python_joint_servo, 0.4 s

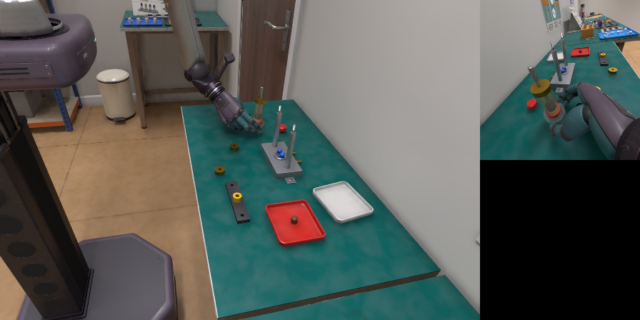R joints -40 79 -8 91 95 -49 49, 558 104 28, 73 -3 -68, -4 -100 0, 43, tips 15 17 124, 24 76 125, 6 74 125, -10 40 61, -21 39 56. Torso joints 820. Base. Camera 306 -677 485, 21 78 -59, 97 -23 5
arm.servo_j([-0.705, 1.386, -0.145, 1.588, 1.654, -0.858, 0.851])
arm.gripper.move(0.043)
arm.move_thumb(0.015, 0.017, 0.124)
arm.move_index(0.024, 0.076, 0.125)
arm.move_middle(0.006, 0.074, 0.125)
arm.move_ring(-0.010, 0.040, 0.061)
arm.move_little(-0.021, 0.039, 0.056)
torso.move(0.820)
base.move(0.000, 0.000, 0.000)

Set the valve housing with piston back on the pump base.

arm.servo_j([-0.708, 1.300, -0.148, 1.654, 1.661, -0.859, 0.827])
arm.gripper.move(0.028)
arm.move_thumb(0.016, 0.030, 0.122)
arm.move_index(0.023, 0.069, 0.124)
arm.move_middle(0.006, 0.068, 0.124)
arm.move_ring(-0.010, 0.041, 0.058)
arm.move_little(-0.021, 0.040, 0.052)
